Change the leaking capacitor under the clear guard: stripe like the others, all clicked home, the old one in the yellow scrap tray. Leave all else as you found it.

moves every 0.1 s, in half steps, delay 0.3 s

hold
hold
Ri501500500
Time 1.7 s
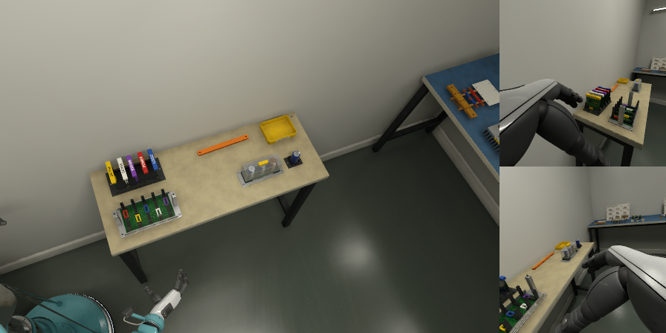C562 R465820311473562573591491541096t515488623i524605624m506606625e429745222 L329817339574568502480524405096t515512623i521394624m504394625e237762275

Ri502500500m501500500
Rm502500500
Rm502500500
hold
Ri501500500
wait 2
B500499500
B500496502
B500491504
B501487505
B501483507
B501479509
B502474510
B502470512
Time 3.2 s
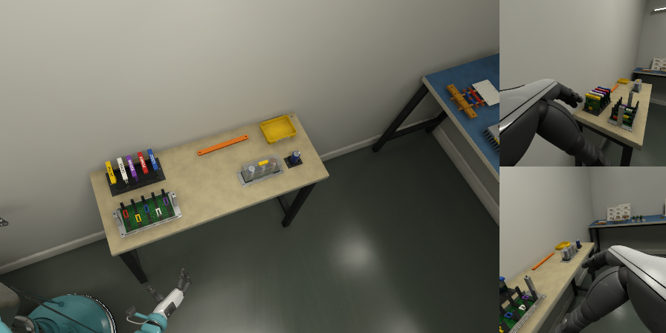C562 R468820312472562573590491542096t515488623i524605624m506606625e433745223 L331817339574568502481524405096t515512623i521394624m504394625e240762274

B502467513
B502463515
B503460517
B503456518
B503453519
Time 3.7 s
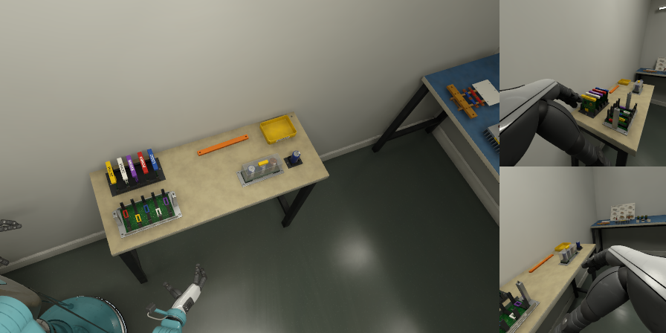C562 R483820316469562572588491546096t515488623i524605624m506606625e454745226 L345817337573568506485524404096t515512623i521394624m504394625e260762266

B503449520
B504446522
B504444523
B504441524
B505439525
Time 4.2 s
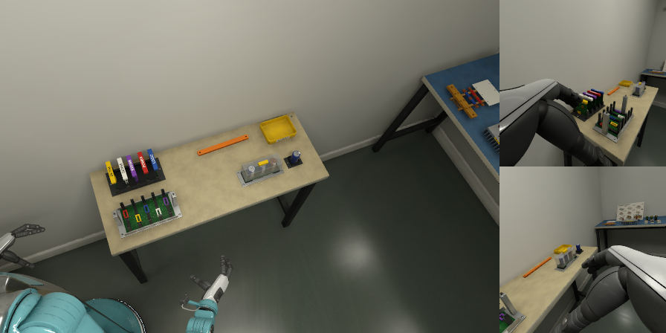C562 R506820324464562569585491552096t515488623i524605624m506606625e484745232 L366817334573568511493524403096t515512623i521394624m504394625e287762257

B505437526
B505434527
B505432527
B505431528
B505430529
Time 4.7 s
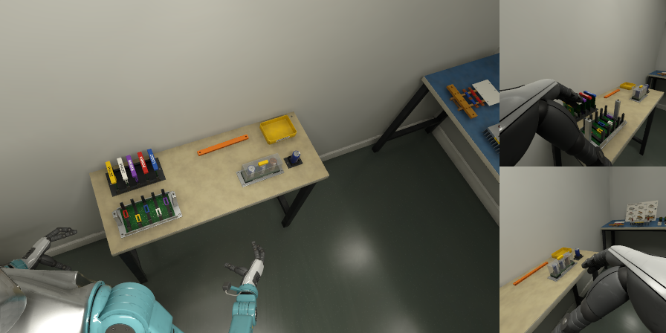C562 R531820335458562566580491560096t515488623i524605624m506606625e514745241 L391817333572568518501524403096t515512623i521394624m504394625e316762251

B505429529
B506428529
B506427530
B506426530
B506426530
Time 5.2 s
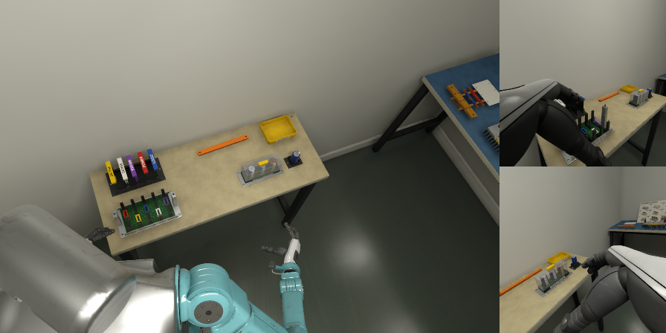C562 R564820354450562560572491569096t515488623i524605624m506606625e564745261 L426817336569568526513524404096t515512623i521394624m504394625e365762244

B506427530
B505427530
B505428529
B505429529
B506430529
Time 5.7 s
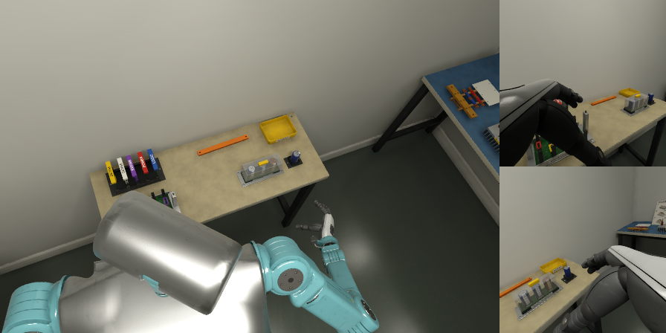C562 R592821375444562555564491576096t515488623i524605624m506606625e596745279 L456817342566568533523524406096t515512623i521394624m504394625e401762244

B506431528
B505432527
B504434527
B505436526
B505439525
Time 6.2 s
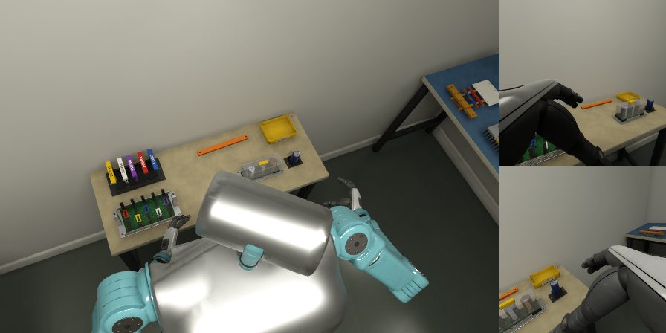C562 R620821402438562547554491583096t515488623i524605624m506606625e640745310 L490817352561568541534524409096t515512623i521394624m504394625e451762249

B504441524
B504444523
B504447522
B503449521
B503452519
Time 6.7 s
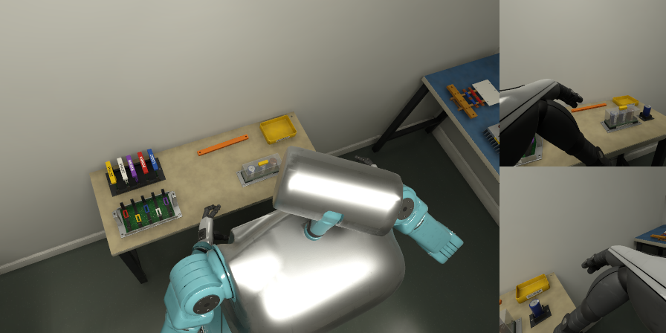C562 R639821423434562541547491588096t515488623i524605624m506606625e664745331 L513817362557568546542524413096t515512623i521394624m504394625e480762255

B503456518
B503460517
B502463515
B502467513
B502471512
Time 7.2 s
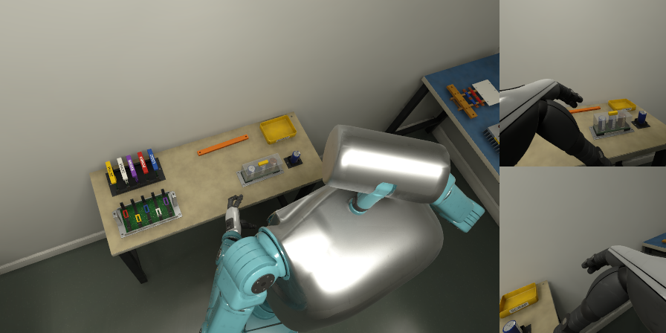C562 R655821446430562536539491592096t515488623i524605624m506606625e689745357 L535817374553568551550524417096t515512623i521394624m504394625e513762265

B501475510
B501478509
B501483507
B501487505
B501491503
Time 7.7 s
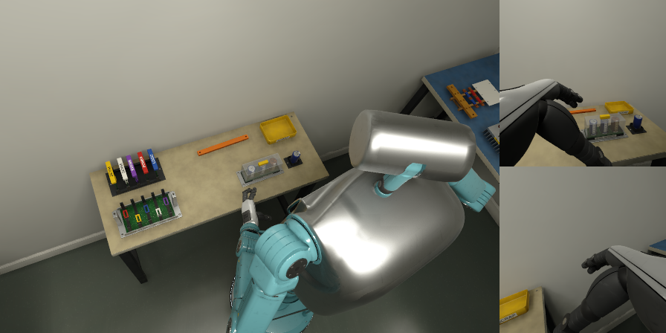C562 R663821458429562532535491593096t515488623i524605624m506606625e701745371 L547817381551568553553524419096t515512623i521394624m504394625e529762271

B500495502
hold
hold
hold
hold
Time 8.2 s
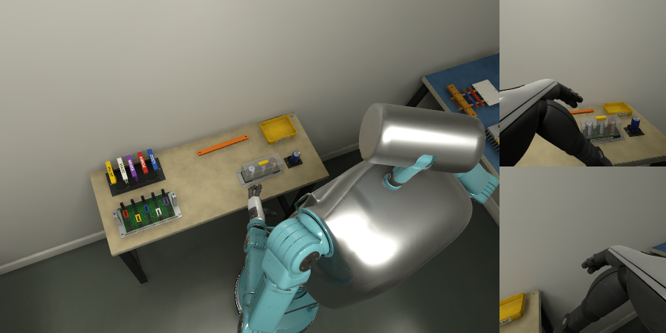C562 R665821463428562531533491594096t515488623i524605624m506606625e704745375 L550817384550568554555524420096t515512623i521394624m504394625e533762273

hold
hold
hold
hold
R487494499500498500500t500505501i500491501m500494500 L499494513499502499500t500495501i500505501m500506500
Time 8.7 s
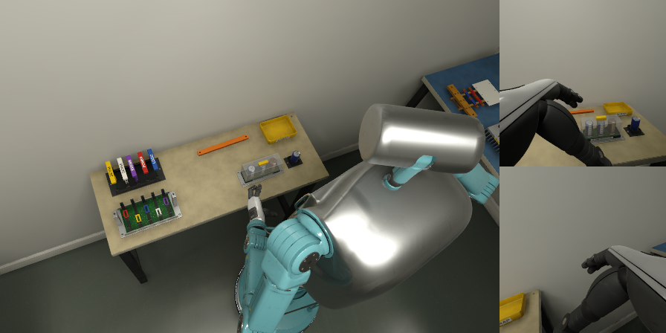C562 R665821462428562531533491594096t515488623i524605624m506606625e704745375 L550817384550568554555524420096t515512623i521394624m504394625e533762273

R472486499499494499500t500510501i500486501m500489500 L498486530496502499500t500489501i500511501m500511500
R448472499498490496500t500511501i500486501m500488500 L496474555494504498500t500489501i500512501m500512500
R426460499497486495500t500513500i500489500m500488500 L496464577493508496500i500505500m500499500
R411452498497482495500t500512500i500489500m500488500 L496458592491510495500t500485501i500508501m500504500
R403450497497480495500t500512500i500491500m500488500 L495456599488510495500t500498500i500501500m500503500
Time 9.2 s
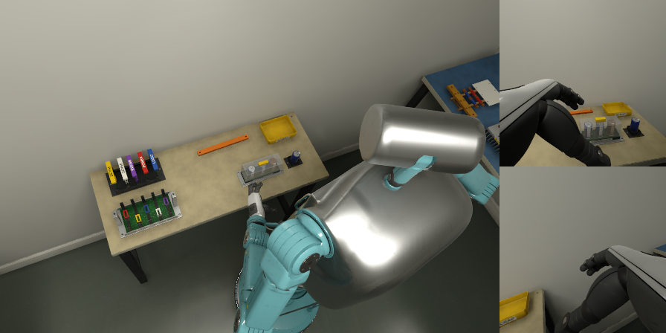C562 R659817462428563528530491595083t515497624i524592626m506597625e704745374 L550814390551568552554521418084t515503624i521405626m504404625e529764278

R402448496497480495500t500506500i500496500m500495500 L496452604488510495500t500498500i500503500
R402448496496480496500t500504500i500498500m500495500 L496452604488510495500t500499500i500499500m500501500
R405450496496482496500t500503500i500498500m500498500 L495452602488510495500t501477498i500513500m500507500
R408452498497482495500t501517498i499490499m500491498 L493452601490508494500t500501500i500500499m500502500
R406450497497482495500t500501500i500499500m500499500 L493454598491508495500t500493500i500506500m500506500
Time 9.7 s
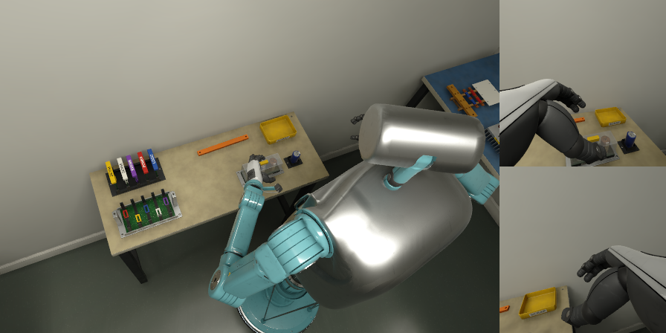C562 R634804461428568514513494599057t515510624i524582626m506583625e703745376 L549803415559570540547511412073t515496625i521409626m504407625e512764305

R403448497497480495500t500499500 L495458587491508495500t499513500i500494500m500499500
R402448496497480495500m500503501e477510568 L497470564493506496500i500496500
R402448496496480496500e470510573 L498480541496504499500
R408450496496482496500t500499500e462514570 L498490520
R416456495497484495500
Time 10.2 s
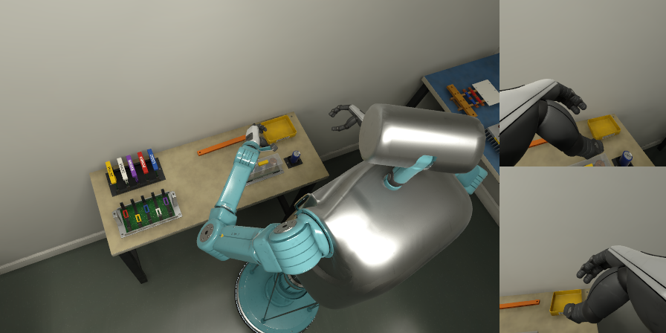C562 R609791459431572499495496600051t515515624i524579626m506580625e698749388 L548792438565571529540501408067t515493625i521412626m504411625e506756332

R439468497498488496500
R460478500499492499500
R482490500
hold
R500500500
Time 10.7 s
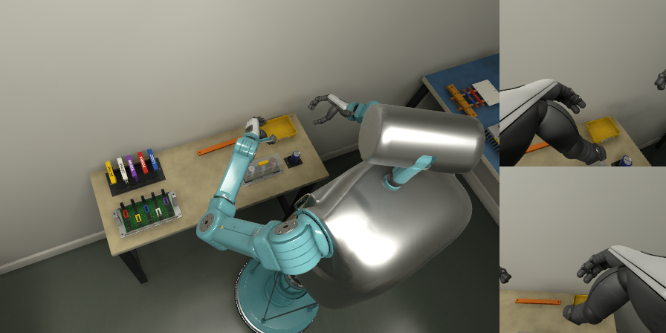C562 R590781458434575489483500599052t515514624i524580626m506580625e689753402 L548791441565571528540500408072t515496625i521410626m504410625e505755335

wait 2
R500506500 L500506500
R500514500e498516496 L500514500e504516498
R500524500e495532493 L500524500e508532497
R500534500e495544493 L500534500e510546498
R500542500e495548493 L501540501e511550497
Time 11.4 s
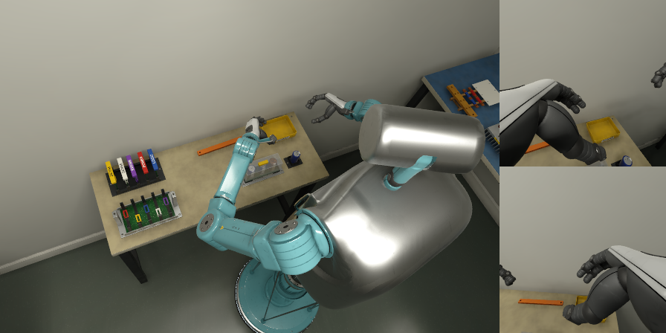C562 R589782458434574489482500598052t515514624i524580626m506580625e688754402 L548792441565571528540500408072t515496625i521410626m504410625e506756335

R500550500e495552490 L501550501e513554498
R500554500e494552489 L500554500e513554498
R500548500e495550493 L500548500e510550498
R500544500e497548495 L500544500e507548498
R500544500e497546495 L500544500e507548498
